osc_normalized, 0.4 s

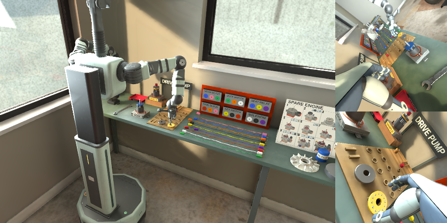R 345 -322 838, -1 2 -100, 95 31 0, 64, tips 12 1 105, 20 77 106, 6 77 105, -8 34 55. L 518 194 1013, 1 0 -100, -5 100 0, 81, tips 13 10 103, 18 -89 104, 3 -89 105, -11 -90 102. Base. Camera -927 -934 1638, 79 40 -46, 46 -89 2

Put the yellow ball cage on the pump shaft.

[0.001, -0.008, -0.016, -0.012, 0.004, 0.011, -0.58, 0.000, 0.000, 0.000, 0.000, 0.000, 0.000, 0.000, 0.000, 0.000, 0.000, 0.000, 0.000, 0.001, 0.001, -0.001, 0.000, 0.000, 0.000, -1.00, 0.000, 0.000, 0.000, 0.000, 0.000, 0.000, 0.000, 0.000, 0.000, 0.000, 0.000, 0.000, 0.000, 0.000, 0.000]
